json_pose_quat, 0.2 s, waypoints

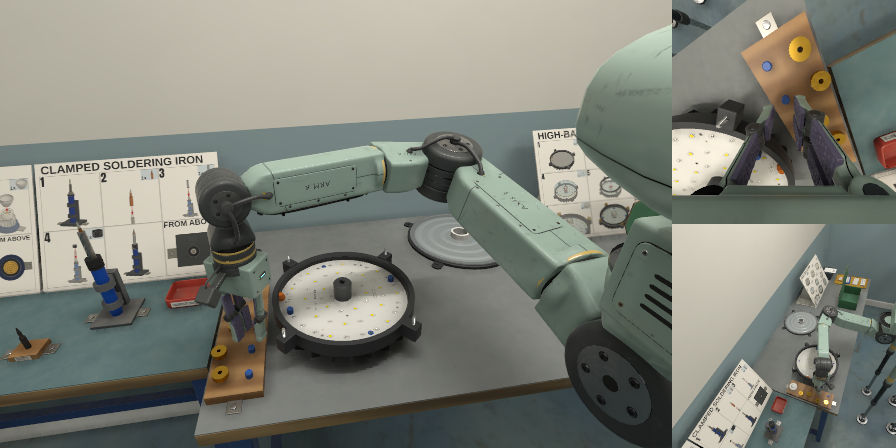R 499 424 66, 0 0 -100, 47 88 -1, 24. Base. Camera 51 324 493, 88 -11 -47, -14 -99 -4
{"arm": {"position": [0.499, 0.424, 0.066], "rotation": [0.001, -0.244, -0.970, 0.003], "gripper": 0.024}, "base": [0.000, 0.000, 0.000]}

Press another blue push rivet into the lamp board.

{"arm": {"position": [0.499, 0.424, 0.064], "rotation": [0.001, -0.245, -0.969, 0.000]}}
